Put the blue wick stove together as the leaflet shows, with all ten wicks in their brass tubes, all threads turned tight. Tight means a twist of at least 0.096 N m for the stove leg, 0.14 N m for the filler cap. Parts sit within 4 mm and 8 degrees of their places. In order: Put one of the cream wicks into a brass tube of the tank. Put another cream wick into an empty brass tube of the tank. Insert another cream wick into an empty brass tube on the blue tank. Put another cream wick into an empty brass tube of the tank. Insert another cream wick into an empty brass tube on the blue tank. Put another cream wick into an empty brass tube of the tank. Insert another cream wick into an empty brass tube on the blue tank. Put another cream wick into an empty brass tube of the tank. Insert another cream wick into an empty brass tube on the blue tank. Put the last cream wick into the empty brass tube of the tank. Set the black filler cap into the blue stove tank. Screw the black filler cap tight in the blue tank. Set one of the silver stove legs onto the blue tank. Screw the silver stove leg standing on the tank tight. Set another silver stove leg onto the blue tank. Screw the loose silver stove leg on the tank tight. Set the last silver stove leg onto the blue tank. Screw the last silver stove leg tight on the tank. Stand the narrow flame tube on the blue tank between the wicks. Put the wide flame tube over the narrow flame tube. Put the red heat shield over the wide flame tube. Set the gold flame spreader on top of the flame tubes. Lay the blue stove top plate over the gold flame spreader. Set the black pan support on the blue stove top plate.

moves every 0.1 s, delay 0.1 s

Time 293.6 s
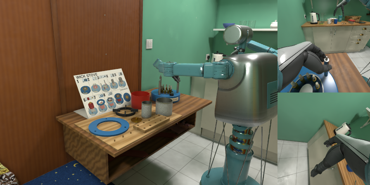C516 R723561716500600500488500599096t515488623i521606624m504606625e778539647 L583590651556577469452500412029t518477624i520433625m504433625e553553576

Lt498500500
Li500501500
Lt499499500
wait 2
L500492500e499492500
L499482500
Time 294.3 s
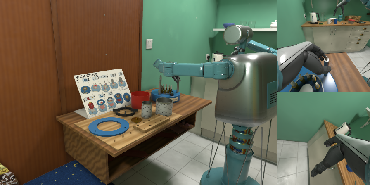C516 R723561716500600500488500599096t515488623i521606624m504606625e778539647 L583590651556577469452500413033t515477624i521429625m505430625e553553576

L499471500
L500465499t500503500i500497500m500496500
L499469496501497502500t500509500i500491500m500490500
L495478491502493505500t500514500i500486500m500486500
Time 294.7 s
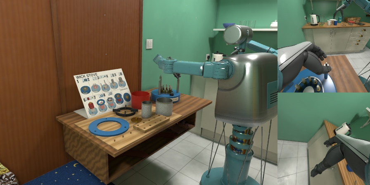C516 R723561716500600500488500599096t515488623i521606624m504606625e778539647 L582579651556577469452500412034t515478624i521429625m505429625e552547576

L486485479504489508500t500517500i500483500m500484500e481484459
L477488467504487510500t500518500i500483500m500483500e479484445
L472492458504488509500e482489439
L470496455503489508500
